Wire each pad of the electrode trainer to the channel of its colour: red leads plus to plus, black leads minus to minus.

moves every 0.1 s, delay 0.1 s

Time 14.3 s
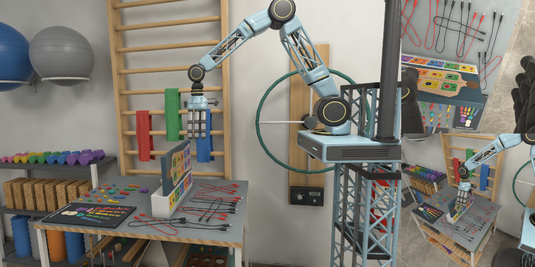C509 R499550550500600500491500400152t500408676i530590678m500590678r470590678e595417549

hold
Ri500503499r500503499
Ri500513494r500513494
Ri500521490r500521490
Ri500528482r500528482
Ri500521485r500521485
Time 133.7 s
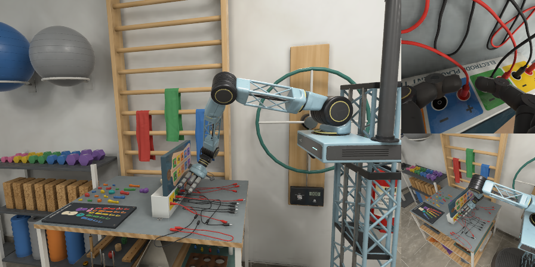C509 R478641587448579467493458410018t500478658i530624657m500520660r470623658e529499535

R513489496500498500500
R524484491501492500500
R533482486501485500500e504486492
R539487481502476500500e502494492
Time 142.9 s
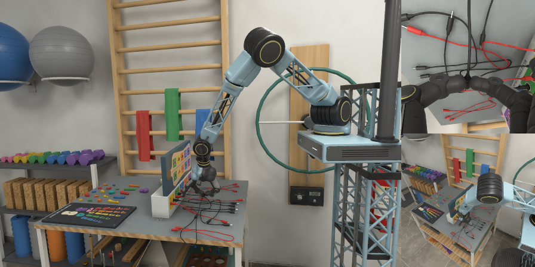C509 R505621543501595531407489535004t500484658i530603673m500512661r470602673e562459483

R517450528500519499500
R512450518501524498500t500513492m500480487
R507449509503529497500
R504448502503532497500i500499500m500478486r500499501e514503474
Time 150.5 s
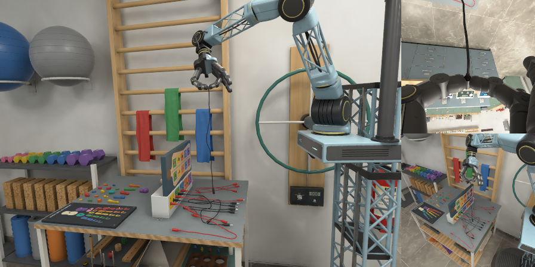C509 R512498536507584446599489495004t500485658i530594677m500512661r470593677e596422501

hold
R501500502500502500500
R502500505500504500500
R504500510500508500500
R506500515500513500500
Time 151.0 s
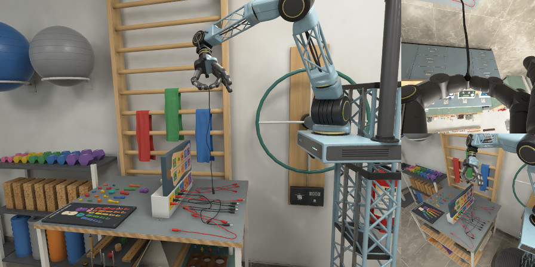C509 R512498537505584446599489492004t500485658i530594677m500512661r470593677e597421501

R509501520500518501500
R511501525500522501500t500510493i500501499m500484491r500501500
R513501530500527500500t500512492m500482489e516495495
R514501535501530500500t500514490m500479486e513498490
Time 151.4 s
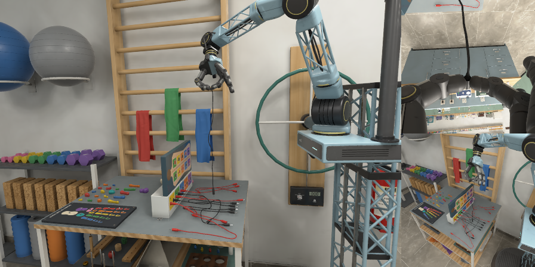C509 R515498545490584447594490466004t500485658i530594677m500512661r470594676e603419501

R515502536501532500500t500515489m500477484
R515503536501533500500t500517488m500474482
R515505538500533499500m500473481
R513507538500533499500
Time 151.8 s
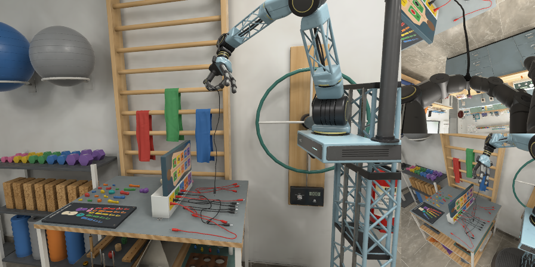C509 R521499560467584457569490428004t500485658i530595676m500512661r470594676e606419495

R512509539501533500500
R512511539501533500500
R512512538501532500500
R510513538501531499500
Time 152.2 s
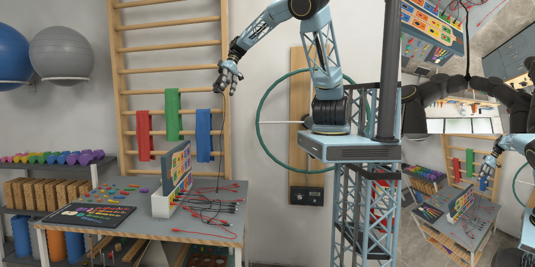C509 R526503576452584476530489405004t500485658i530595676m500512661r470594676e601425487

R509512534501528499500
R508510529501525500500
R507508524501520500500
R506506520500516500500
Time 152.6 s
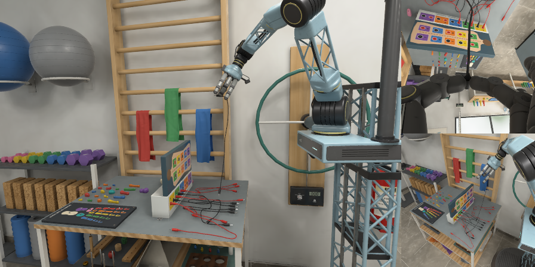C509 R529507589447584493496490401004t500485658i530595676m500512661r470594676e594431483

R503504513500511500500
R502503508501507500500
Ri500499501m500475483
Rt500513491i500497502m500480487r500497501
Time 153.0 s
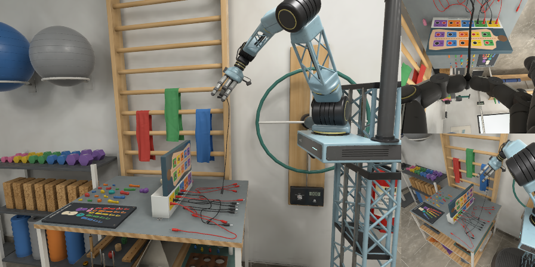C509 R531509595446584503479490403004t500485658i530595676m500512661r470594676e590435481

Rt500510493i500495502m500485491r500495502
Rt500509494i500497501m500487493r500497501
R500500500i500500499r500501500
Ri500503499
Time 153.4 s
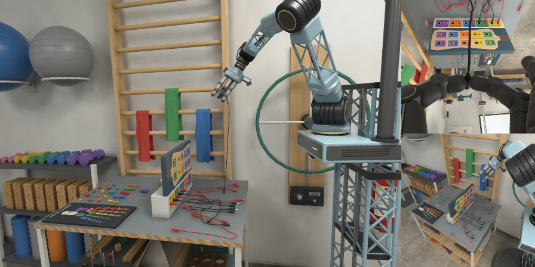C509 R531509595446584504478490403004t500485658i530591678m500512661r470591678e589436480

hold
hold
hold
Ri500501500m500487492r500501499
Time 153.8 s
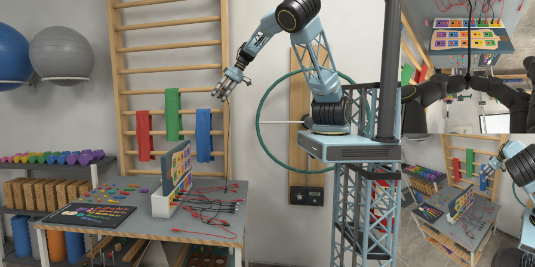C509 R531509595446584504478490403004t500485658i530594677m500512661r470593677e589436480

hold
hold
hold
hold
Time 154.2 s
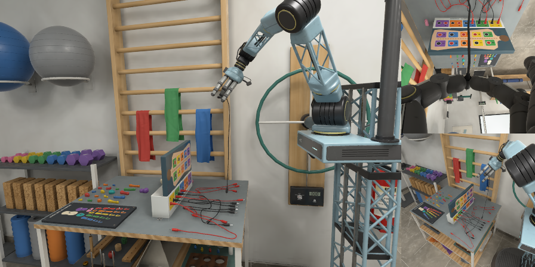C509 R531509595446584504478490403004t500485658i530595677m500512661r470594676e589436480

hold
hold
hold
hold
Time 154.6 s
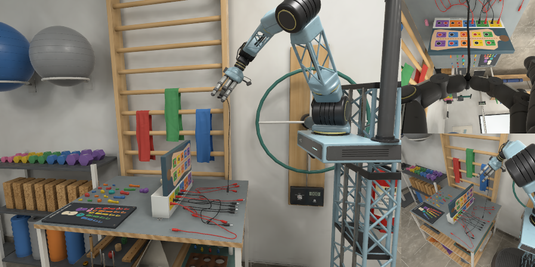C509 R531509595446584504478490403004t500485658i530595677m500512661r470594676e589436480

hold
hold
hold
hold
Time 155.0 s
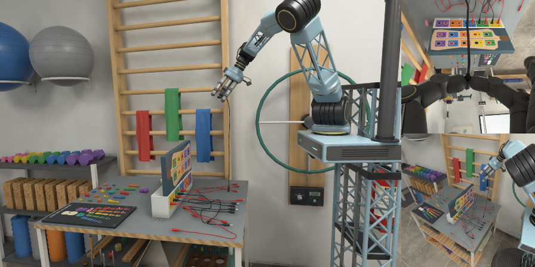C509 R531509595446584504478490403004t500485658i530595677m500512661r470594676e589436480

hold
hold
hold
hold
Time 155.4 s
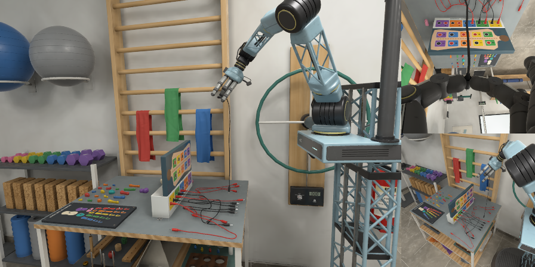C509 R531509595446584504478490403004t500485658i530595677m500512661r470594676e589436480

hold
hold
hold
hold
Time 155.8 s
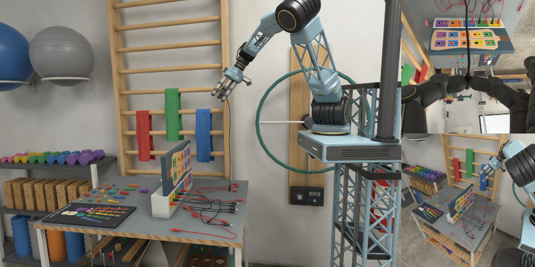C509 R531509595446584504478490403004t500485658i530595677m500512661r470594676e589436480

hold
hold
hold
hold
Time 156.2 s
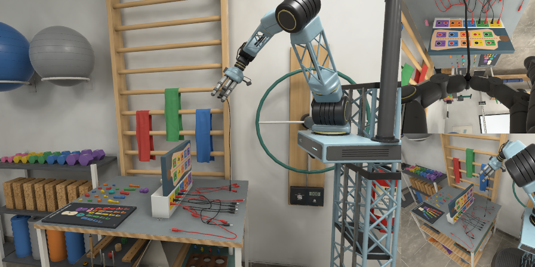C509 R531509595446584504478490403004t500485658i530595677m500512661r470594676e589436480

hold
hold
hold
hold
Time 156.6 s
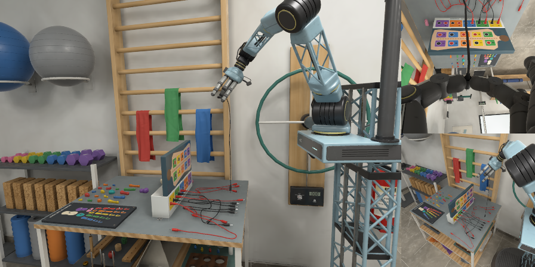C509 R531509595446584504478490403004t500485658i530595677m500512661r470594676e589436480

hold
hold
hold
hold
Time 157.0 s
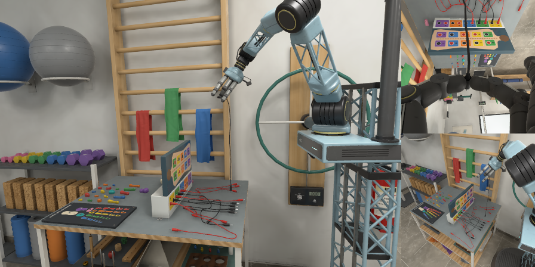C509 R531509595446584504478490403004t500485658i530595677m500512661r470594676e589436480

hold
hold
hold
hold
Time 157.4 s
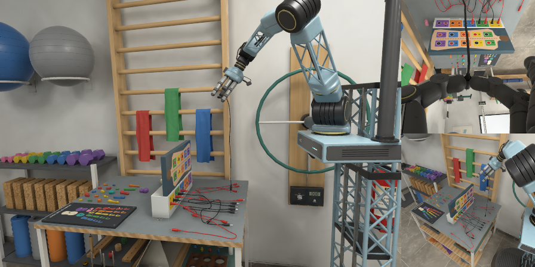C509 R531509595446584504478490403004t500485658i530595677m500512661r470594676e589436480

hold
hold
hold
hold
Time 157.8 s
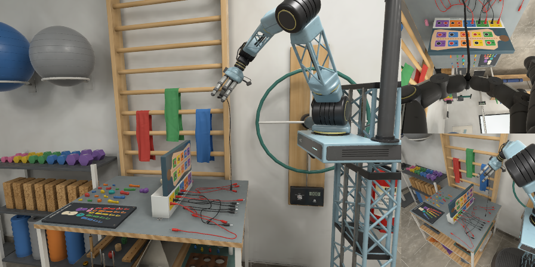C509 R531509595446584504478490403004t500485658i530595677m500512661r470594676e589436480

hold
hold
hold
hold
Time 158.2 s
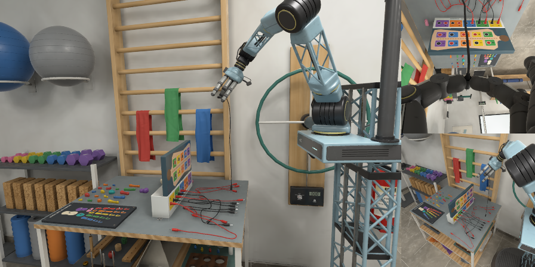C509 R531509595446584504478490403004t500485658i530595677m500512661r470594676e589436480

R501500500
R506502499
R511506498
R514513497
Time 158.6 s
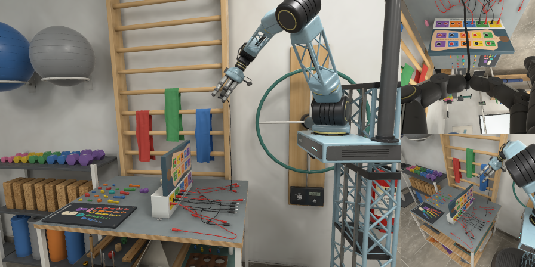C509 R533510595446584504478490403004t500485658i530595677m500512661r470594676e590436480

R510520498
R493526501499500499500
R475528505
R460527509m500485491
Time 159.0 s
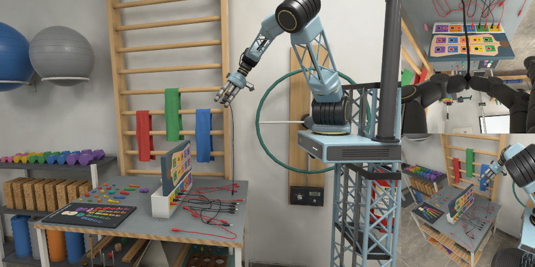C509 R531520595447585503478490403004t500485658i530595677m500512661r470594676e587436482

R456525510t500511493m500482489
R457526509t500513491m500480487
R459530508500500501500t500514490m500477485
R462535507t500516489m500475483e470518515
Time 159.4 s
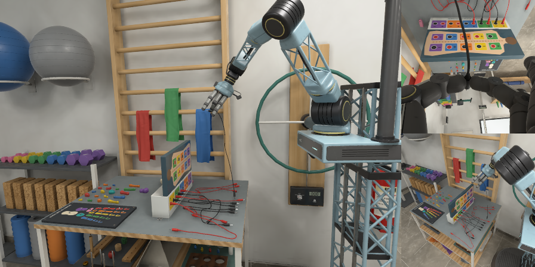C509 R516529598447585503478489403004t500485658i530595677m500512661r470594676e579439487

R465539506499500501500t500517488m500473481e468521514
R467542505e469523514
R468542504499499501500e470524514
R472543501498499501500e472525513
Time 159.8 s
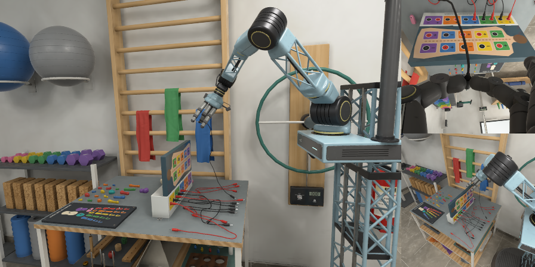C509 R500547601447585501479488403004t500485658i530595677m500512661r470594676e564450495

R476543497497499500500e475524511
R482546490496499500500e479523507
R488546483496499500500e482522503
R492548479495498500500e483522501
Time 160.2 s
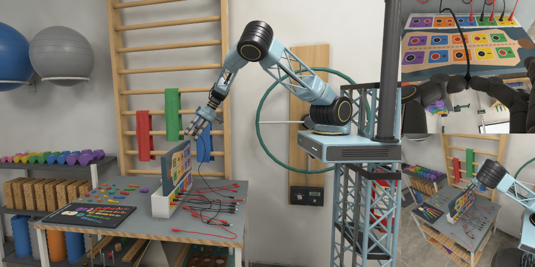C509 R492566597447585496480483404004t500485658i530595677m500512661r470594676e554459498

R494548478495498500500e484522502
R496549479494498500500e484523504
R498548479494498500500e484523505
R500548479493498500500e483524508
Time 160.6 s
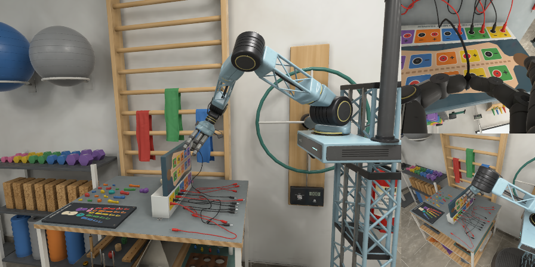C509 R490583590448584489482476404004t500485658i530595677m500512661r470594676e550466499

R502549481493497499500e482526510
R504549483493497499500e482528513
R505547488493497500500e481529516
R508547498493498500500e479532524
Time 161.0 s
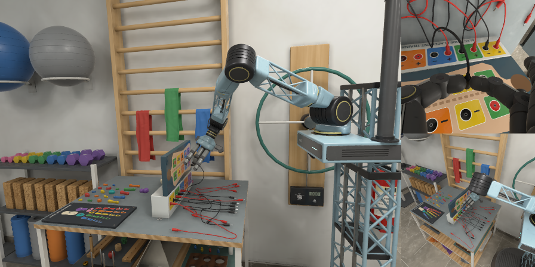C509 R491605581449583478486467407004t500485658i530595677m500512661r470594676e541479504

R511546510494498499500e478535531
R512546520495498499500e478538537
R510545524496498500500e480539539
R502543525497499500500t500514490i500499500m500477484r500499501e483540537
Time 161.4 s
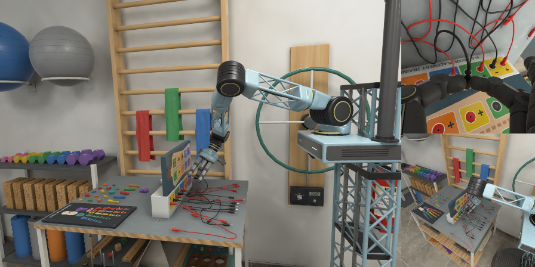C509 R496624587450582471488460409004t500485658i530595677m500512661r470594676e532494518

R494541525t500512492m500481488r500498501e486540532
R485535521499500500500t500509494i500498500m500485491
R480527516500500500500t500511493m500482489r500499500
R481517510t500513492i500501500m500480487r500501500
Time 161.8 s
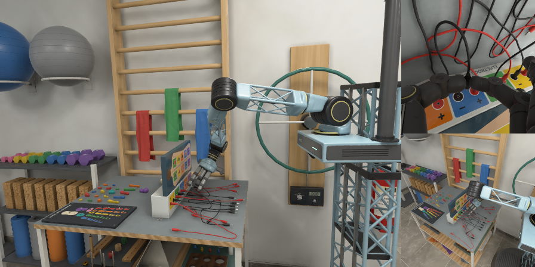C509 R491638596451581468489458410004t500485658i530593677m500512661r470592677e528508529

R487509505t500514490m500477485
R494503502t500516489m500475483
Rt500513491i500498500m500479486r500499500
R500500500t500510494i500497501m500485491r500496501
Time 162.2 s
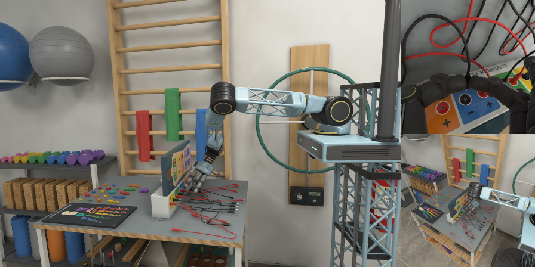C509 R487641597451581469489458410004t500485658i530594677m500512661r470594677e527510530

Rt500508494m500486492r500498501
Ri500501500r500501500
R498497502500499500500r500502499
R493493505
